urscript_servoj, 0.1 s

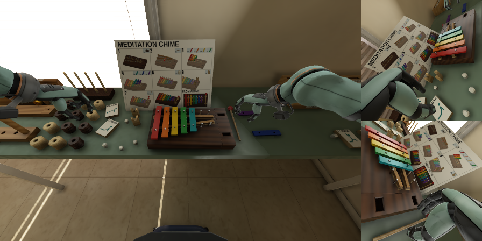R joints 71 84 -48 115 103 -65 33, 545 -235 882, -1 1 -100, 81 59 -1, 36, tips 13 15 104, 18 64 105, 4 64 105. L joints 67 105 -41 120 122 -61 20, 492 301 950, 0 0 -100, -82 58 0, 17, tips 12 -19 105, 12 -60 106, 5 -37 62. Torso joints 132. Base. Head 0 34. Camera 227 0 1232, 64 0 -77, 0 -100 0
servoj([1.2384, 1.4579, -0.8386, 2.0028, 1.7896, -1.1431, 0.5735]) # right
rq_move(141) # right
set_thumb([0.013, 0.015, 0.104]) # right
set_index([0.018, 0.064, 0.105]) # right
set_middle([0.004, 0.064, 0.105]) # right
servoj([1.1652, 1.8398, -0.7114, 2.1010, 2.1336, -1.0732, 0.3441]) # left
rq_move(202) # left
set_thumb([0.012, -0.019, 0.105]) # left
set_index([0.012, -0.060, 0.106]) # left
set_middle([0.005, -0.037, 0.062]) # left
set_torso([0.132])
set_base([0.000, 0.000, 0.0000])
set_head([0.0009, 0.5897])

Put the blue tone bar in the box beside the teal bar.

servoj([1.1759, 1.5506, -0.8328, 2.0413, 1.7042, -1.0828, 0.6898]) # right
servoj([1.1656, 1.8390, -0.7114, 2.1008, 2.1325, -1.0744, 0.3454]) # left
set_index([0.012, -0.059, 0.106]) # left
set_base([0.000, 0.000, 0.0001])
set_head([0.0021, 0.5893])
